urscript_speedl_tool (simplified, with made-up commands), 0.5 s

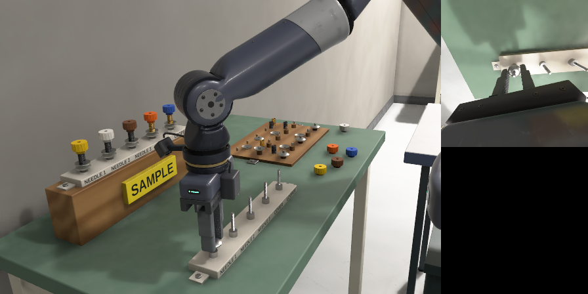R -32 362 576, 0 100 0, 32 0 95, 27. Base. Camera 410, -2 35 94, 100 5 0

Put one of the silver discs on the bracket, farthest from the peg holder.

speedl(in_tool([-0.001, -0.001, 0.026, 0.00, 0.00, 0.00]), a=5)
rq_move(215)
set_base([0.000, 0.000, 0.000])
